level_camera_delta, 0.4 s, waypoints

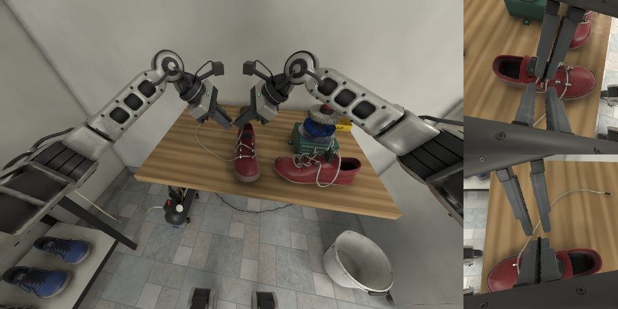R 24 264 406, -61 77 20, 5 -21 98, 4. L -14 267 409, 62 77 13, -5 21 -98, 15. Base. Camera 431, 0 71 71, 100 0 0

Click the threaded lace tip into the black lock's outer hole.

R504502507518479470496 L462506491507505481500 B500500500
